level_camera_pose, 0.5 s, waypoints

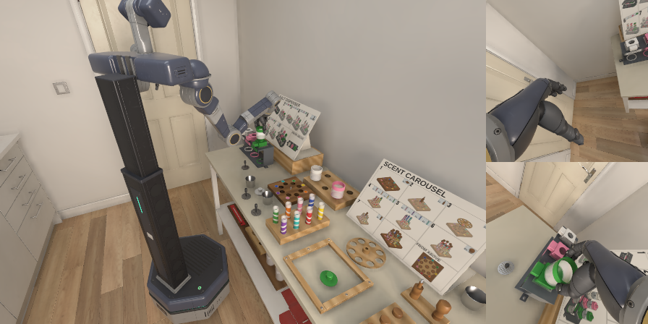R 86 573 1338, 4 100 1, -44 1 90, 51, tips 14 13 124, 24 79 125, 7 80 125, -10 40 63, -21 39 57. L -493 338 1511, 0 100 0, -60 0 -80, 96, tips 15 12 123, 21 -106 124, 4 -106 125, -13 -107 122, -28 -104 102. Base. Camera 803, -2 51 86, 100 4 0
R521643584504600501456501590051t500500500i500500500m500500500r500500500l500500500 L377585628500600500440500420096t500500500i500500500m500500500r500500500l500500500 B500500500

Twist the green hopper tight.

R521643584504600501553497585036t503523496i499489499m499488498r500501494l500500496
